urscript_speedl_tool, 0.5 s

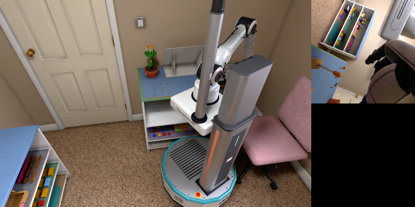R 419 872 1292, -84 32 44, -47 -1 -88, 99, tips 22 -15 175, 22 147 176, 9 62 106, -14 57 94, -30 56 84. Base. Camera 1766, -2 67 74, 100 4 0

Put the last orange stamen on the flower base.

speedl(in_tool([-0.007, 0.000, -0.003, 0.03, 0.11, 0.00]), a=5)
rq_move(90)
set_thumb([0.001, 0.014, 0.001])
set_index([0.000, -0.016, 0.004])
set_middle([0.000, 0.000, 0.000])
set_ring([0.000, 0.000, 0.000])
set_little([0.000, 0.000, 0.000])
set_base([0.000, 0.000, 0.000])
